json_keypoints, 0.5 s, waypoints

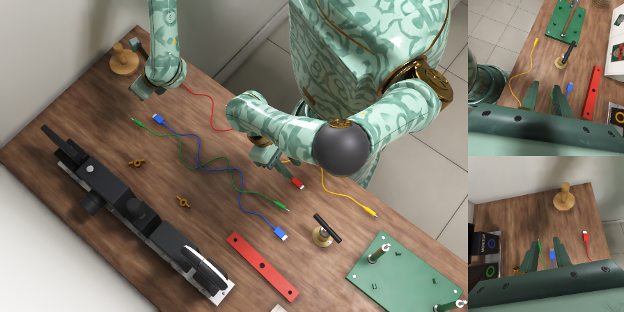R 540 -226 176, 24 -52 -82, -92 -40 -1, 29. L 341 176 172, -26 52 -81, 90 43 -1, 29. Base. Camera 644 490 1268, -17 -35 -92, -85 52 -4
{"right": {"points": [511.5, -164.0, 274.6, 562.4, -216.7, 176.4, 517.4, -236.1, 175.7]}, "left": {"points": [371.7, 113.4, 269.8, 362.9, 186.4, 171.9, 319.0, 165.6, 172.4]}, "base": [0.0, 0.0, 0.000]}

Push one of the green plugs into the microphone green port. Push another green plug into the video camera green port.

{"right": {"points": [509.1, -163.1, 253.0, 560.8, -216.0, 155.4, 515.8, -235.4, 154.4]}, "left": {"points": [369.8, 113.7, 248.2, 361.7, 186.3, 149.9, 317.7, 165.5, 150.2]}, "base": [0.1, 0.0, 0.000]}
